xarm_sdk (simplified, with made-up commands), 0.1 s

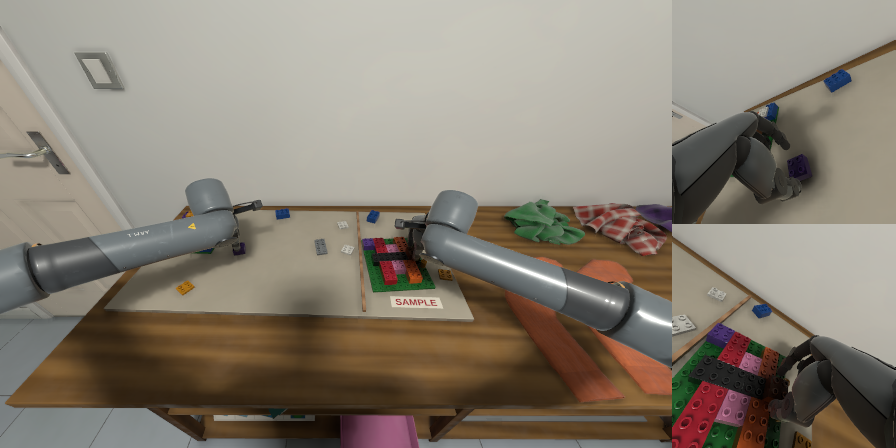R 613 -188 63, 1 1 -100, 99 -12 1, 21, tips 16 20 123, 26 72 124, 6 44 74, -13 40 66. L 626 318 62, 0 0 -100, -86 -51 0, 27, tips 17 -16 124, 26 -76 125, 6 -44 75, -13 -40 67. Base. Head 3 38. Camera 136 4 506, 79 4 -61, 5 -100 0
right.set_servo_cartesian([613.0, -187.6, 63.4, 179.3, -0.4, 82.9])
right.set_gripper_position(188)
right.move_thumb(16.3, 20.3, 123.4)
right.move_index(25.8, 72.3, 124.4)
right.move_middle(5.6, 43.7, 74.1)
right.move_ring(-13.1, 39.9, 66.1)
left.set_servo_cartesian([626.4, 317.7, 62.0, 180.0, 0.3, -59.7])
left.set_gripper_position(240)
left.move_thumb(16.9, -16.4, 123.9)
left.move_index(26.2, -76.3, 124.6)
left.move_middle(5.6, -43.7, 74.7)
left.move_ring(-13.1, -40.3, 66.7)
base.move(0.0, 0.0, 0.0)
head.move(2.8, 37.6)

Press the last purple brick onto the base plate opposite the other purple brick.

right.set_servo_cartesian([613.1, -187.5, 63.3, 179.3, -0.3, 83.0])
right.set_gripper_position(185)
right.move_thumb(15.7, 20.3, 123.4)
right.move_index(25.5, 72.4, 124.4)
right.move_middle(5.6, 43.7, 74.4)
right.move_ring(-13.3, 40.1, 65.7)
left.set_servo_cartesian([627.5, 317.8, 49.8, 179.9, 0.3, -59.6])
left.set_gripper_position(235)
left.move_thumb(17.0, -16.4, 124.0)
left.move_index(26.7, -75.7, 124.5)
left.move_middle(5.6, -44.2, 75.0)
left.move_ring(-13.2, -40.6, 66.5)
